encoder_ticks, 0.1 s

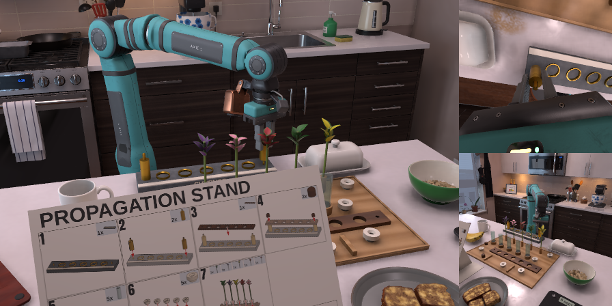R joints -47 -13 108 0 84 -163, 382 340 84, 0 0 -100, 50 -87 0, 24. Camera 1488 79 582, -90 14 -42, 15 99 -1
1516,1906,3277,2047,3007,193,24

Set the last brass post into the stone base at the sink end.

1516,1906,3283,2047,3001,193,17
